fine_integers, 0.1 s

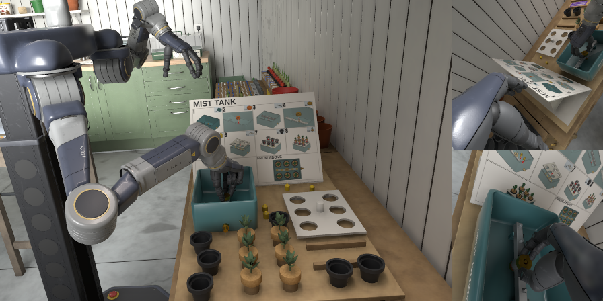R 434 -89 67, 0 0 -100, 45 89 0, 19, tips 13 29 124, 22 64 125, 4 63 124, -10 41 57, -22 41 51. L 300 226 361, 0 0 -100, -92 40 0, 96, tips 15 12 123, 21 -106 124, 4 -106 125, -13 -107 122, -28 -104 102. Base. Camera 477 -1002 560, -3 93 -37, 100 1 -6
43392,-8854,6711,7199,30570,-11,1929,1283,2936,12368,2206,6409,12536,449,6321,12432,-962,4119,5698,-2177,4109,5132,29993,22612,36148,17258,-26220,16,9600,1505,1200,12308,2110,-10567,12423,401,-10621,12529,-1253,-10690,12154,-2814,-10437,10222,0,0,0

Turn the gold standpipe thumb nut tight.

43409,-8874,6765,10984,29375,84,456,2243,7123,10273,2042,4179,11626,549,4521,11532,-1062,4219,5598,-2150,4126,5106,30005,22625,36144,17254,-26217,9,9600,1505,1200,12308,2110,-10567,12423,401,-10621,12530,-1254,-10690,12154,-2815,-10437,10222,-2,1,1
